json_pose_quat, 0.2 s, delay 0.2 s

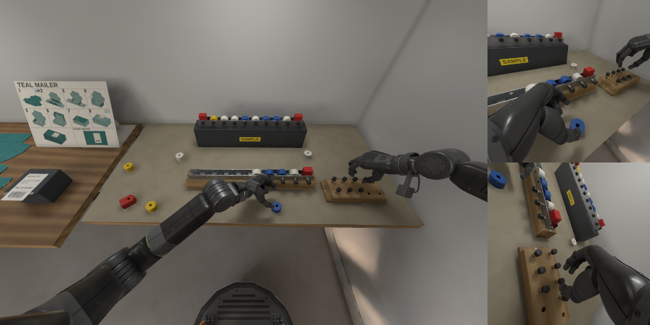R 476 -417 98, 21 -14 -97, 74 67 6, 27, tips 15 26 124, 24 68 125, 6 68 125, -10 40 66, -22 39 60. L 417 -104 61, -13 -68 -72, -97 25 -6, 35, tips 15 -12 125, 15 -81 125, 7 -43 74, -10 -40 66, -21 -39 60. Base. Head 0 45. Camera 91 -3 585, 68 0 -73, 0 -100 0
{"right": {"position": [0.476, -0.417, 0.098], "rotation": [0.127, 0.404, 0.905, -0.022], "gripper": 0.027, "thumb": [0.015, 0.026, 0.124], "index": [0.024, 0.068, 0.125], "middle": [0.006, 0.068, 0.125], "ring": [-0.010, 0.040, 0.066], "little": [-0.022, 0.039, 0.060]}, "left": {"position": [0.417, -0.104, 0.061], "rotation": [0.277, 0.559, -0.740, 0.250], "gripper": 0.035, "thumb": [0.015, -0.012, 0.125], "index": [0.015, -0.081, 0.125], "middle": [0.007, -0.043, 0.074], "ring": [-0.010, -0.040, 0.066], "little": [-0.021, -0.039, 0.060]}, "base": [0.000, 0.000, 0.000], "head": [-0.001, 0.783]}

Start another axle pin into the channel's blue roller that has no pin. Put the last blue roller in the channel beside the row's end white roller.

{"right": {"position": [0.492, -0.468, 0.084], "rotation": [-0.015, 0.503, 0.864, 0.011], "thumb": [0.015, 0.025, 0.124]}, "left": {"position": [0.402, -0.112, 0.042], "rotation": [0.313, 0.582, -0.705, 0.258], "gripper": 0.036, "ring": [-0.010, -0.040, 0.065]}}
